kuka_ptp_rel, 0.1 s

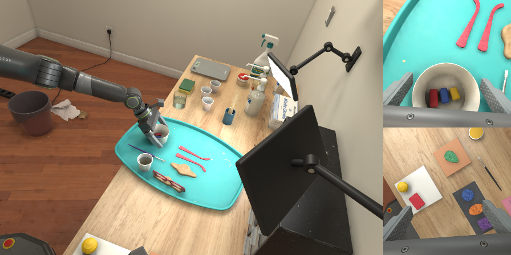R joints 52 -16 71 9 -113 144, 598 45 258, 3 26 -96, 90 -43 -9, 110. L joints -1 50 60 70 -36 -24, 462 654 32, 59 10 -80, 17 -99 0, 106. Torso joints 793. Camera 697 -33 814, -12 70 -70, 94 30 14

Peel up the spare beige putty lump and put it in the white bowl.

L: PTP_REL {A1 -0.82, A2 1.12, A3 1.67, A4 0.50, A5 -0.67, A6 0.77}
